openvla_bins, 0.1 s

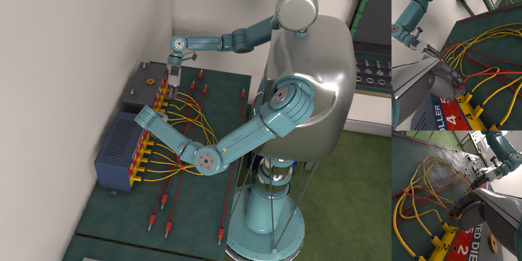R -106 -159 1733, -22 66 72, -3 73 -68, 9, tips 16 34 124, 24 58 125, 7 59 125. L -152 13 1572, -20 61 76, -38 67 -64, 9, tips 15 -34 124, 23 -58 125, 6 -59 125. Base. Camera 2048, 3 -68 -73

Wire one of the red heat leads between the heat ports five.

128 128 127 128 129 127 0 130 138 122 127 122 126 127 123 125 128 128 128 128 128 128 0 130 118 122 127 133 126 127 133 125 128 128 128
